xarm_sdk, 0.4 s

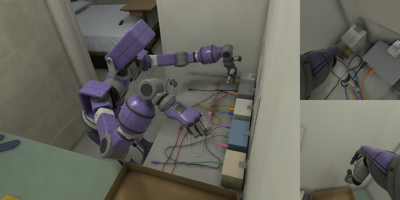R 607 -368 447, 46 -6 -89, 78 -45 43, 10, tips 17 29 107, 18 65 108, 7 43 74, -10 41 66. L 609 431 100, -3 -45 -89, -25 -86 44, 70, tips 15 12 123, 15 -103 125, 6 -44 74, -10 -40 66. Base. Camera 724 -865 1015, -39 68 -62, 91 38 -15
right.set_servo_cartesian([606.6, -367.8, 447.4, 154.1, -9.3, 64.4])
right.set_gripper_position(90)
right.move_thumb(17.5, 28.9, 106.7)
right.move_index(17.5, 64.9, 107.6)
right.move_middle(6.6, 43.3, 74.4)
right.move_ring(-10.3, 40.6, 65.7)
left.set_servo_cartesian([608.8, 431.1, 99.9, 153.8, -5.0, -13.9])
left.set_gripper_position(624)
left.move_thumb(14.8, 12.2, 123.0)
left.move_index(15.4, -102.8, 124.7)
left.move_middle(6.3, -43.7, 74.3)
left.move_ring(-9.8, -40.3, 65.9)
base.move(0.0, 0.0, 0.0)

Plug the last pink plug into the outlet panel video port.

right.set_servo_cartesian([606.8, -367.6, 447.6, 154.1, -9.3, 64.4])
right.set_gripper_position(91)
right.move_thumb(17.4, 28.1, 106.3)
right.move_index(17.4, 65.5, 108.1)
right.move_middle(6.6, 43.3, 74.6)
right.move_ring(-10.3, 40.7, 64.9)
left.set_servo_cartesian([592.9, 440.8, 105.7, 157.7, 0.9, -23.2])
left.set_gripper_position(468)
left.move_thumb(14.8, -0.3, 124.2)
left.move_index(15.2, -90.0, 124.9)
left.move_middle(6.2, -43.9, 73.8)
left.move_ring(-9.8, -40.3, 66.0)
